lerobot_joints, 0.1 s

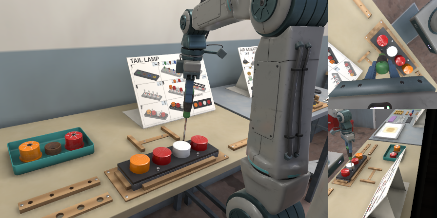R joints 4 3 -14 103 0 74 109, 445 -121 1076, 0 -1 -100, -80 60 0, 31. Torso joints 430. Base. Camera -117 388 1351, 74 -55 -40, -57 -82 6
{"j1.pos": 3.9, "j2.pos": 3.1, "j3.pos": -13.9, "j4.pos": 102.8, "j5.pos": 0.3, "j6.pos": 74.3, "j7.pos": 109.3, "grip.pos": 28, "t1.pos": 430.3, "forward.pos": 0.0, "left.pos": 0.0, "turn_left.pos": 0.0}

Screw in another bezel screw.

{"j1.pos": 3.0, "j2.pos": 3.0, "j3.pos": -14.7, "j4.pos": 103.7, "j5.pos": 0.7, "j6.pos": 73.2, "j7.pos": 137.3, "grip.pos": 19, "t1.pos": 429.9, "forward.pos": 0.0, "left.pos": 0.0, "turn_left.pos": 0.0}
